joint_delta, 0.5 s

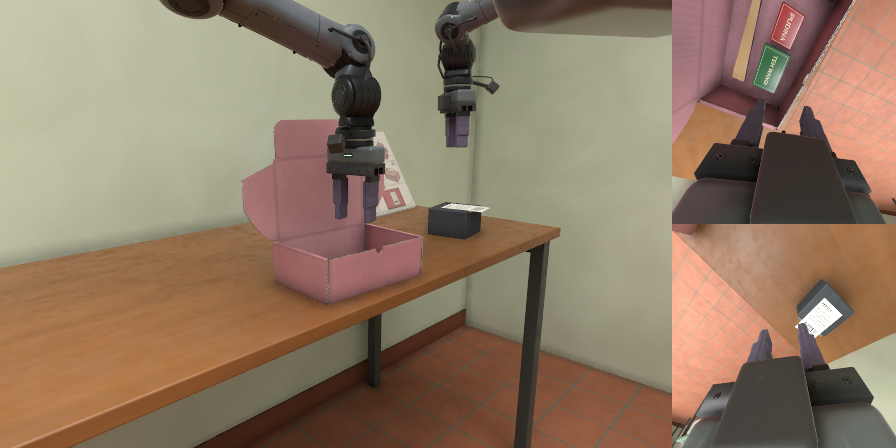R joints 98 1 -128 45 -70 34 47, 631 -117 257, -6 0 -100, 100 0 -6, 40. L joints 77 50 -103 120 -74 -19 109, 356 226 149, 0 0 -100, -75 -66 0, 51. Torso joints 518. Base. Camera -487 477 326, 95 -24 -22, -25 -97 0

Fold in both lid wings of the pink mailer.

R500501501501501499501500 B477455664
